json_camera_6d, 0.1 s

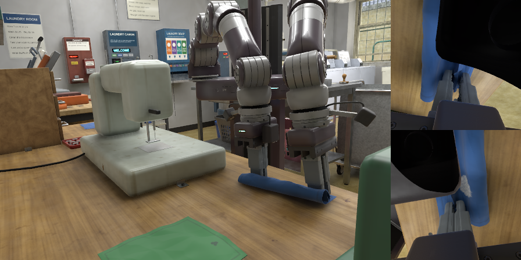R 142 98 619, 10 98 17, -73 19 -66, 4. L 233 113 522, 16 98 8, 73 -18 66, 14. Camera 1029, -6 -98 -21
{"right": {"position": [0.142, 0.098, 0.619], "rotation": [0.678, 0.061, -0.732, -0.728, 0.190, -0.659], "gripper": 0.004}, "left": {"position": [0.233, 0.113, 0.522], "rotation": [-0.666, 0.046, 0.745, 0.728, -0.177, 0.662], "gripper": 0.014}}

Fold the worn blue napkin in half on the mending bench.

{"right": {"position": [0.142, 0.100, 0.620], "rotation": [0.679, 0.060, -0.732, -0.727, 0.191, -0.659], "gripper": 0.036}, "left": {"position": [0.234, 0.114, 0.522], "rotation": [-0.666, 0.047, 0.745, 0.728, -0.178, 0.662], "gripper": 0.036}}
